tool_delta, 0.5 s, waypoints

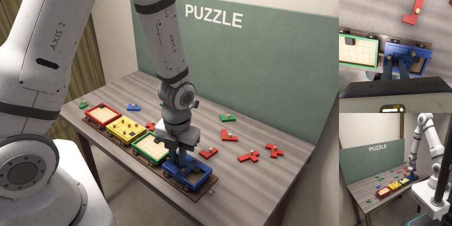R 5 532 511, 0 100 0, 89 0 -46, 16. Base. Camera 589, -2 58 81, 100 3 0

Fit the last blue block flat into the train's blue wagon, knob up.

R522477470500500501509 B500500500
